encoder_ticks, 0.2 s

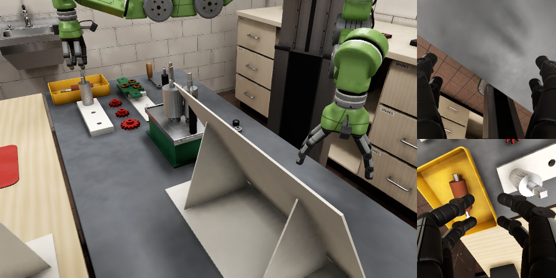R joints 37 56 20 34 125 141 38, 569 -568 996, 0 0 -100, 65 76 0, 30, tips 18 -23 146, 18 23 147, -18 23 146, -18 -23 146. L joints 20 -19 79 57 110 159 -161, 456 335 920, 0 0 -100, 32 -95 0, 126, tips 18 74 147, 18 -74 147, -18 -74 147, -18 74 147. Torso joints 694. Base. Camera 1089 503 1345, -64 -56 -52, -65 76 -1
2473,2684,2277,2433,3471,3658,2479,30,18,-23,146,18,23,147,-18,23,146,-18,-23,146,2280,1835,2942,2695,3304,3856,212,126,18,74,147,18,-74,147,-18,-74,147,-18,74,147,694,0,0,2048

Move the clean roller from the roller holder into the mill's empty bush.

2427,2696,2283,2434,3440,3698,2551,30,18,-23,146,18,22,147,-18,23,146,-18,-23,146,2279,1834,2943,2695,3304,3857,212,126,18,74,147,18,-74,147,-18,-74,147,-18,74,147,694,0,0,2048
